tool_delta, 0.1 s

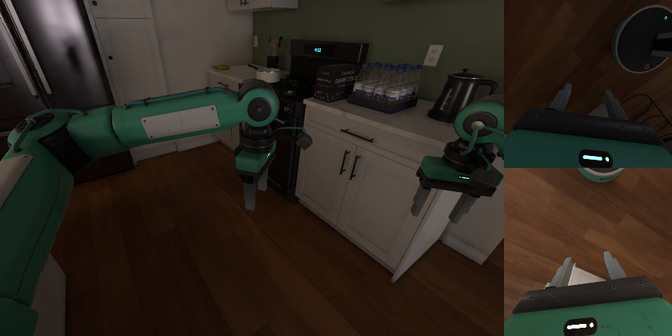R 391 340 370, 0 100 0, -96 0 29, 62. L 10 327 417, 0 100 0, -38 0 -92, 64. Base. Head 17 32. Camera 1344, 0 52 85, 100 0 0

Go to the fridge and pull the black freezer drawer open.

R498500502500500500500 L500498501500500500500 B511499508
